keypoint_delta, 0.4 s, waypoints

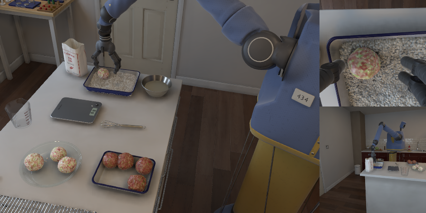R -256 914 1482, -1 100 -1, 97 1 -26, 98, tips 0 -61 177, 15 60 178, -15 60 178. Base. Camera 1890, 4 62 78, 100 -6 0

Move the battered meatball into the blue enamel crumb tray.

R488502461521488580526488567i500500500m500500500 B500500500
